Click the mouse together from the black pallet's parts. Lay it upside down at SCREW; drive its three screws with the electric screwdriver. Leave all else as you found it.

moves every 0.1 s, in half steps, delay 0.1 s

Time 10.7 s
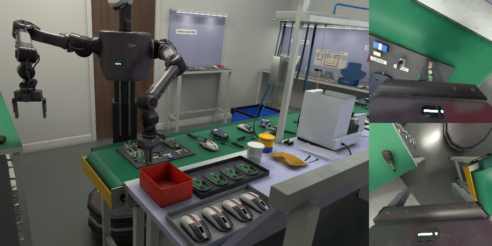C519 R326617577500600500597500524110e295521639 L469659562500600500441500420009e494550621

hold
hold
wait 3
L501494502e491494497
L500490504500502500500
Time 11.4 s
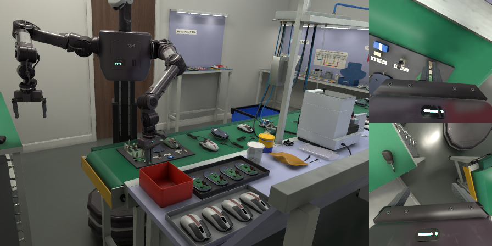C519 R326617577500600500597500524110e295521639 L469659562500600500441500420006e494550621

L499480510500514500500
L501474521500532500500
L505480533498560501500
L503492546498584501500e533478510
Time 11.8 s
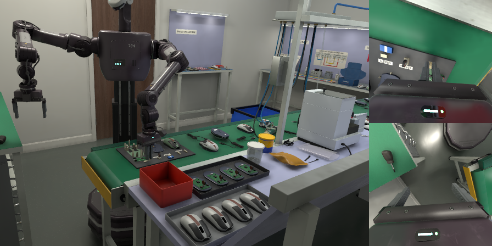C519 R326617577500600500597500524110e295521639 L469655564501600500427500431006e496545621

L502498551500594500500
L501498554500598500500e524482508
Re501504497 L503498553500600500500e528492513
L503500553500600500500e527492509
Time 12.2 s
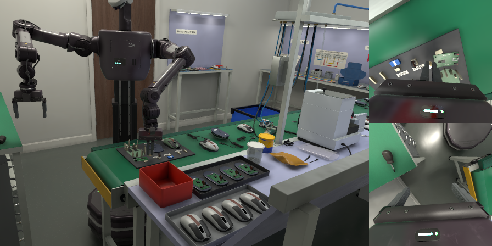C519 R326617577500600500597500524110e295520639 L469654575500600499400500497006e504539623

L501500554500598500500e526496511
L502496551500598500500e528500513
L501500554501600502500e520494513
L501500554501600502500e523498514
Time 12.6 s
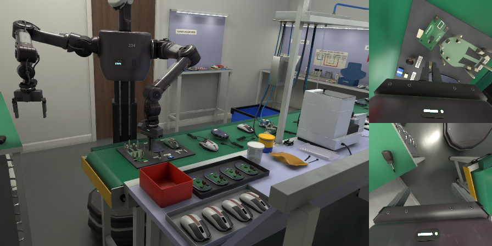C519 R326617577500600500597500524110e295521639 L469655586500600499425500566006e511538627

L500500552500600500500e528516518
L502498551500600500500e530522521
L503498553500600500500e527514520
L503500553500598500500e520504516
